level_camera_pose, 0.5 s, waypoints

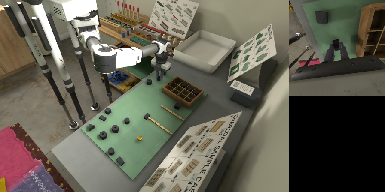R 107 680 812, 0 100 0, 80 0 -59, 19. Base. Camera 1526, 1 72 69, 100 -2 0
R527670453500600500580500441019 B500500500

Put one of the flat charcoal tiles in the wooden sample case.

R530659452500600500592500461000
